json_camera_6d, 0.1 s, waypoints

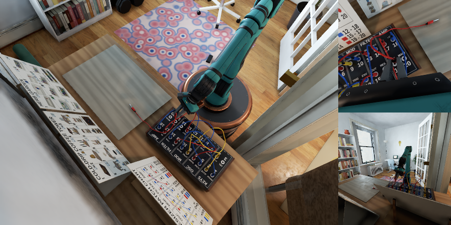R 41 10 1093, -56 60 57, -49 -79 36, 12. Base. Camera 1113, 6 -44 -89
{"arm": {"position": [0.041, 0.010, 1.093], "rotation": [-0.669, 0.080, -0.739, -0.491, -0.794, 0.359], "gripper": 0.012}, "base": [0.000, 0.000, 0.000]}

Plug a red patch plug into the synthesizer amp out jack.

{"arm": {"position": [0.041, 0.013, 1.098], "rotation": [-0.671, 0.078, -0.737, -0.489, -0.794, 0.362], "gripper": 0.000}, "base": [0.000, 0.000, 0.000]}
